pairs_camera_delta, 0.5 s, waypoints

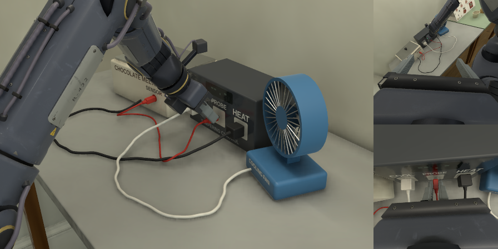R 50 -21 1029, 55 51 66, 57 35 -74, 13. L -494 -252 828, 90 38 19, -17 73 -66, 110. Camera 1347, -4 -89 -46

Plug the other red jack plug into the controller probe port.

R: position x=+8 y=-2 z=+5 rotation rx=+0.5 ry=+0.3 rz=-0.6 grip=-13 | L: position x=+0 y=+0 z=+0
